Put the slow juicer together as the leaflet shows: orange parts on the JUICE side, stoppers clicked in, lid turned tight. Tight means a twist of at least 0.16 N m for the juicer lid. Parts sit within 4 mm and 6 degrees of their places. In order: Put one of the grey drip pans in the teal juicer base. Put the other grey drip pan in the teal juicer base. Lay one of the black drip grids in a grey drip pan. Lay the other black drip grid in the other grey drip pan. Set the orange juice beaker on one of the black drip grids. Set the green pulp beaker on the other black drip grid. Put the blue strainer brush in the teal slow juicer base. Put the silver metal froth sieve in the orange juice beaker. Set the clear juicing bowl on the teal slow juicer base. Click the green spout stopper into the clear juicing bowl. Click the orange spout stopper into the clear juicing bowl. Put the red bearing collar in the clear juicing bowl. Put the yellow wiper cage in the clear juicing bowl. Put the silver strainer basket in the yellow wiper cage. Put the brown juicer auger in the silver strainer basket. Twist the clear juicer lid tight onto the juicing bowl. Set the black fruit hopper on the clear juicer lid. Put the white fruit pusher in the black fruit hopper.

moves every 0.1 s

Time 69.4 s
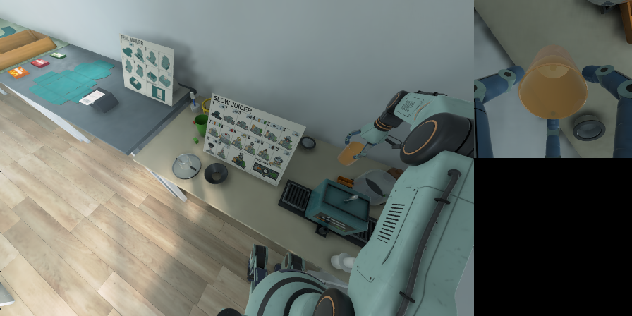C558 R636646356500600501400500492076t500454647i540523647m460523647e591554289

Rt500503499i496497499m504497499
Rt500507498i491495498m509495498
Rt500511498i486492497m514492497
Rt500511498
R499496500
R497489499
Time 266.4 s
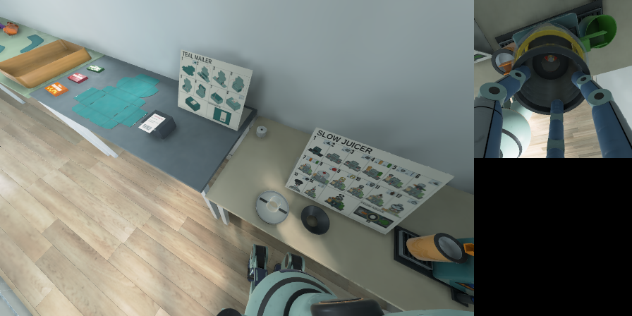C558 R692592238500600498524498403055t500460654i525521656m475521657e607525233

R499523500
R500522500
R500521500
R500519500
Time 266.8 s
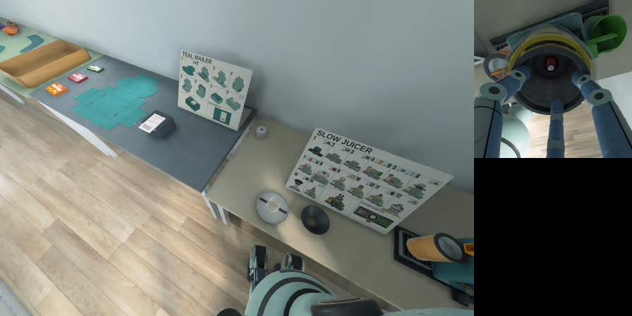C558 R692603239500600498524498403055t500460654i525521656m475521657e608526234

R500514500
R499510500
hold
R500501500
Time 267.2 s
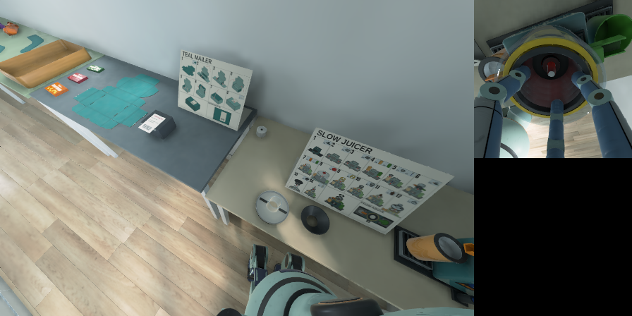C558 R692607239500600498524498403055t500460654i525521656m475521657e608527234

hold
hold
Rt500496502i499495501m501493500
Rt500535498i488491499m510488499
Rt500560486i488491499m512486498
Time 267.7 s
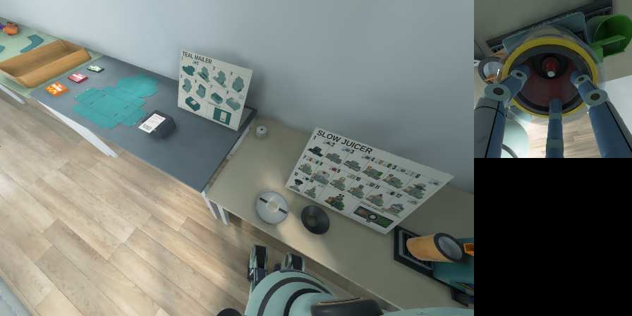C558 R692607239500600498524498403047t500465657i524518657m476517657e608527234

R500499500t500573469i489494498m507491499
R500493500t500543477i494497499m504496499
R500486500t500516488i498499500m501499500
R500482500t500503497i499500500
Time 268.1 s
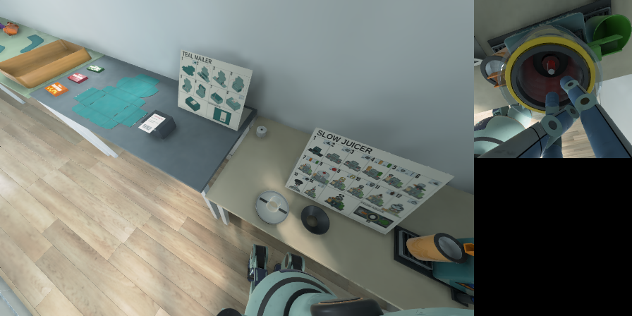C558 R692604239500600498524498403029t500533631i513512656m485508655e608526234

R500483500
R500490500
hold
hold
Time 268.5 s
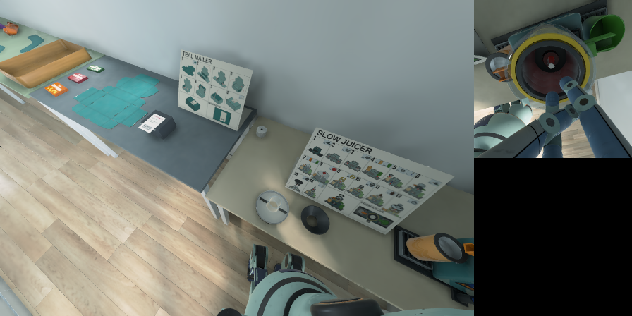C558 R692599239500600498524498403029t500534630i512512655m485508655e607525234

hold
Rt500495505i504502501m497502501
Rt500470520i518509502m483510502
Rt500439526i539519499m463522499
Rt500414516i546522494m455527493
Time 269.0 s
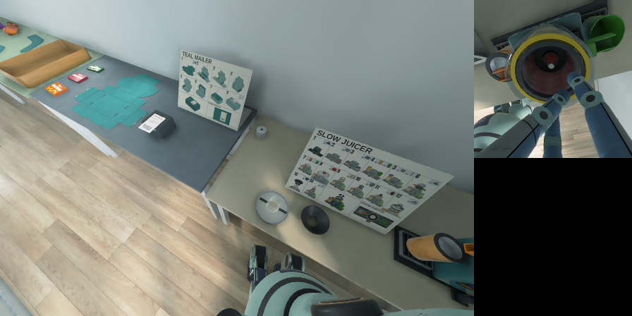C558 R692599239500600498524498403033t500503650i529520657m469517658e607526234

Rt500416498i542521489m460524489
Rt500440490
Rt500472490
Rt500491495
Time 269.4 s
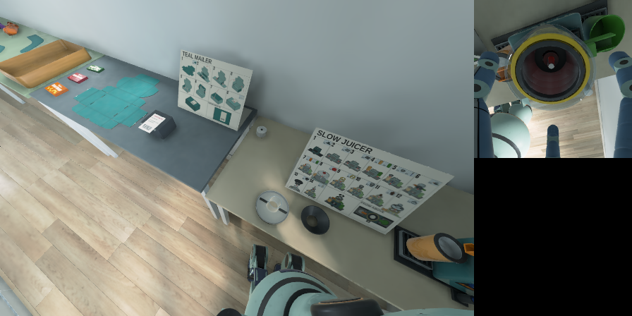C558 R692599239500600498524498403142t500421648i569540647m431540648e607526234

Rt500497498
R499498503501499500500t500511500i490494500m510495500
R498495509501496500500t500516500m510494500
R496494519500490500500t500512499i491494499m509495499
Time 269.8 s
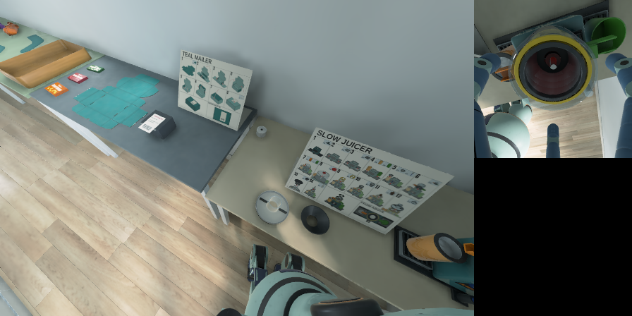C558 R692598240500600499526499404127t500429647i562536647m438536647e607525235

R492494531500483500500t500506499i491495499m509495499
R489495542500478499500t500503500i491494500m510494500
R488496548501475499500t500504500i489494500m510494500
R488495551501473500500t500505500i489494500m511494500
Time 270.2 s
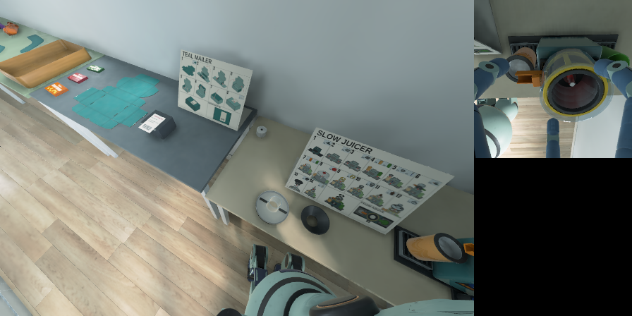C558 R688596257502600499555498416105t500437647i551530647m449530647e603524241

R488495551500472500500t500507500i490494500m510494500
R488496551500472499500t500508500i490494500m510494500
R488496551501473499500t500509500i490494500m510494500
R487497551501473499500t500509500i490494500m510494500
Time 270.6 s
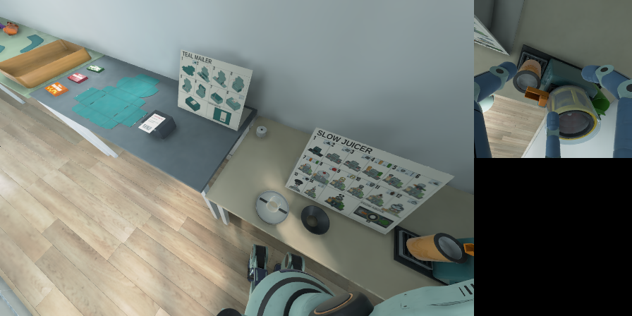C558 R683594280503600499585497447080t500446647i539522647m461523647e600525249

R487499551500473499500t500508500i490494500m510494500
R488503551500473499500t500511500i491495500m509495500
R488507551500473499500t500512500i495498500m505497500
R488514548500475499500t500512500i497498500m503498500
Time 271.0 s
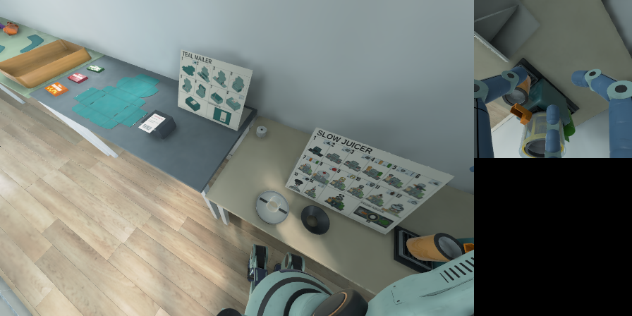C558 R677595303505600500599495486055t500459647i529517647m471516647e600530258

R489522544500477499500t500501499i497498499m503498499
R490530538500480499500t500505498i490494497m510494497
R493534529500484499500t500503499i497498499m503498499
R495531521500488499500t500510498i492495497m508495497
